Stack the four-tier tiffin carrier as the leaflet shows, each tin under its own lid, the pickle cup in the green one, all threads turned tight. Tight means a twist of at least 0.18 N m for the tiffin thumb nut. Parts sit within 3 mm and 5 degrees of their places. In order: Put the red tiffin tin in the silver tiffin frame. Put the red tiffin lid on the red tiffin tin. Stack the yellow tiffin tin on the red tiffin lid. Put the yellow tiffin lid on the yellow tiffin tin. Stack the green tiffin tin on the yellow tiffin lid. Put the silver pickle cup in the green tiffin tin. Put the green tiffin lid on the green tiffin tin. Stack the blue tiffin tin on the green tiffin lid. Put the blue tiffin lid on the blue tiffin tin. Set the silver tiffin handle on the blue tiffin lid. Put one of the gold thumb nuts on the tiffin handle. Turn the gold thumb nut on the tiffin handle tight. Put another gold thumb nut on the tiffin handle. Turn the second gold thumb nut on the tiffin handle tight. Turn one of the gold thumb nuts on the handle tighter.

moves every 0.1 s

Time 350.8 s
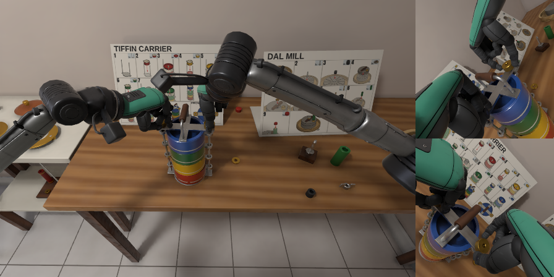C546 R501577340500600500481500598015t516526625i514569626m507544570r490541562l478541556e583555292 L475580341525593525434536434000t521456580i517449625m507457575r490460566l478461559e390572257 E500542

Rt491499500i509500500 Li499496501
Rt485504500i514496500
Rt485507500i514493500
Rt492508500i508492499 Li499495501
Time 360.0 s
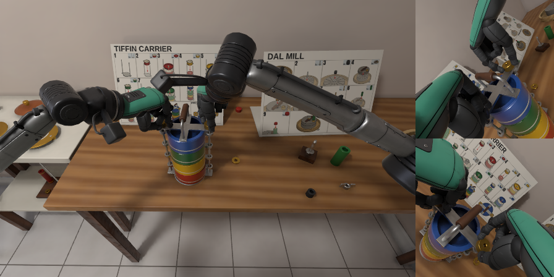C546 R501578340500600500481500598007t509531625i522562625m507544570r490541562l478541556e583556292 L475580341525593526434536434000t521456580i517449625m507456575r490460566l478461559e390572257 E500542

Ri496494498
R501501502t501498499i498502500
Rt499496500i500505500
Rt498495500i501506500
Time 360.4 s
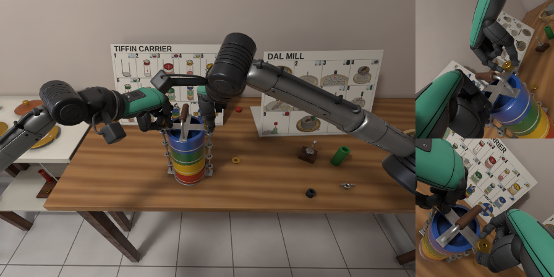C546 R501578340500600500481500598012t511528625i520567625m507544570r490541562l478541556e583556292 L475580341525593526434536434000t521456580i517449625m507457575r490460566l478461559e390572257 E500542

Rt496497500i502503500
Rt493500500i506499500
Rt490504500i510495500
Rt490506500i510494500
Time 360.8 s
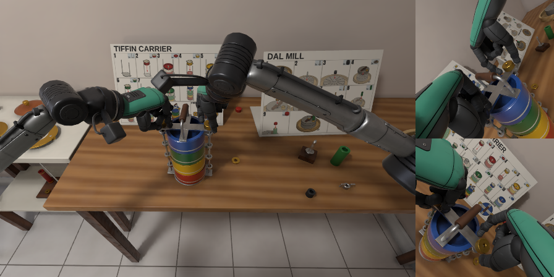C546 R501578340500600500481500598012t502528625i529566626m507544570r490541562l478541556e583556292 L475580341525593526434536434000t521456580i517449625m507457575r490460566l478461559e390572257 E500542

Rt495507500i505494500
Rt502509499i498493499
Rt507511499i494490498
Rt509510499i494490498 Li499498500
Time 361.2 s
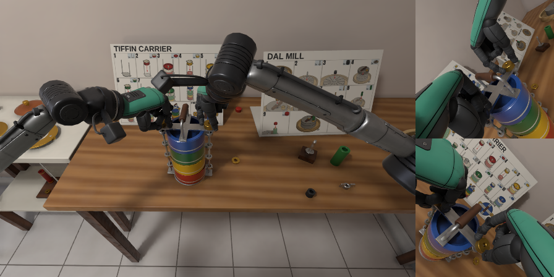C546 R501578340500600500481500598001t500535625i528557625m507544570r490541562l478541556e583556292 L475580341525593526434536434000t521456580i517449625m507457575r490460566l478461559e390572257 E500542

Rt509507500i497495499
hold
Ri497496498
Rt508507499
hold
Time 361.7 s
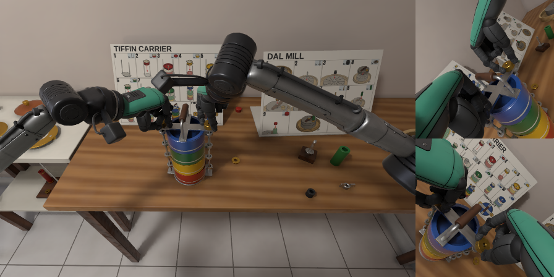C546 R501578340500600500481500598002t502534625i527558625m507544570r490541562l478541556e583556292 L475580341525593526434536434000t521456580i517449625m507457575r490460566l478461559e390572257 E500542

Rt508507499
Ri498496498
Ri497496498
hold
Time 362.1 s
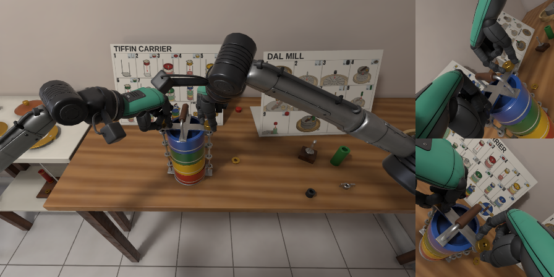C546 R501578340500600500481500598003t503533625i526559625m507544570r490541562l478541556e583556292 L475580341525593526434536434000t521456580i517449625m507457575r490460566l478461559e390572257 E500542

Rt503507499i499496499
Rt499502499i502501500
Rt496498499i504505500
Rt498497500i502506501
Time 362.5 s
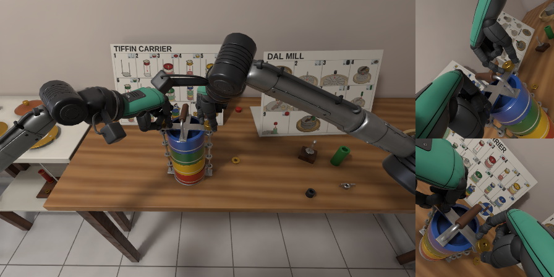C546 R501578340500600500481500598005t502532625i527560625m507544570r490541562l478541556e583556292 L475580341525593526434536434000t521456580i517449625m507457575r490460566l478461559e390572257 E500542

Rt503495500i497507501
Rt510494500i491506500
Rt513495500i489504500
Rt499501500i501500500
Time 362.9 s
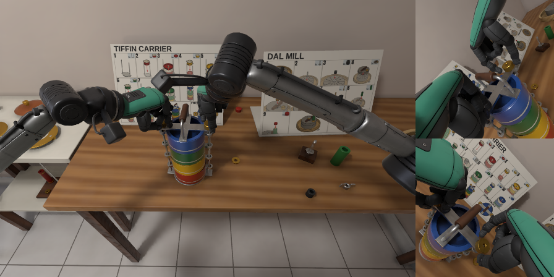C546 R501578340500600500481500598015t508527625i522569626m507544570r490541562l478541556e583556292 L475580341525593526434536434000t521456580i517449625m507457575r490460566l478461559e390572257 E500542

Rt501500500i498500500m500500502r500500501l500500501 Li499497500
Rt504498500i495500500m499500504r500499503l500500502
hold
Rr500500502
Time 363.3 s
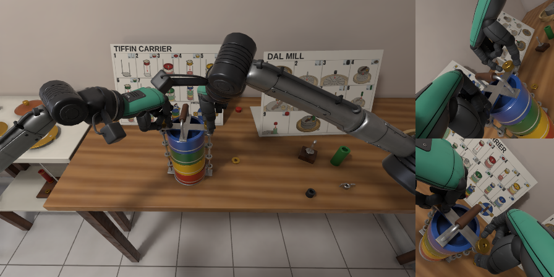C546 R501578340500600500481500598017t514525625i516570626m506544573r490540565l478541557e583556292 L475580341525593526434536434000t521456580i517449625m507457575r490460566l478461559e390572257 E500542

R501501502m500500501r500500501l500499501
R502501502
hold
Rl501499501
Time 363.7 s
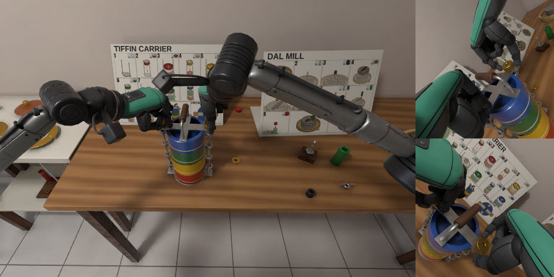C546 R501578340500600500481500598018t515524625i515570626m506544574r490540566l479539559e584556291 L475580341525593526434536434000t521456580i517449625m507457575r490460566l478461559e390572257 E500542

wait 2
Rt500507499i500493499
hold
Ri500496500
Rt500499500i500498500
Rt501503499i501494498m500500499r500500499
Rt501508498i501489497m500500497r500500497l500500498
Rl501500497
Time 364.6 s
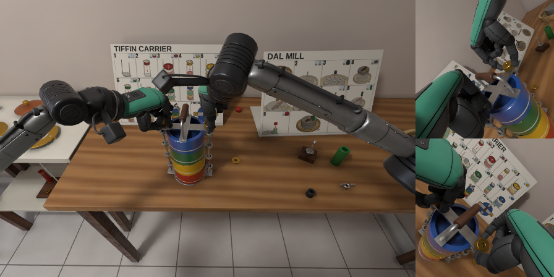C546 R501578340500600500481500598011t515529624i515567625m506544573r490540566l479539559e584556291 L475580341525593526434536434000t521456580i517449625m507457575r490460566l478461559e390572257 E500542

Ri501491498m500500497r500500497
Rm500500497r500500497l501501497
Rm500500497r500500497
Rm500500497r500500497l500500498
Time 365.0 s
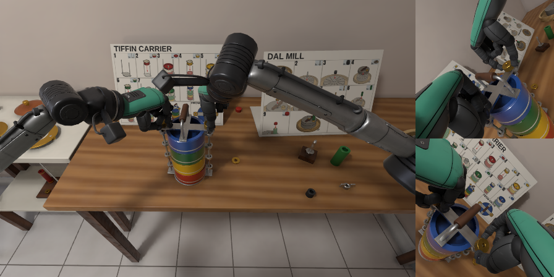C546 R501578340500600500481500598010t515530624i515566625m506544569r490540561l479540555e584556291 L475580341525593526434536434000t521456580i517449625m507457575r490460566l478461559e390572257 E500542

Rm500500497r500501497l500500498
hold
Rm500500497r500501498l500501498 Li500498500
hold
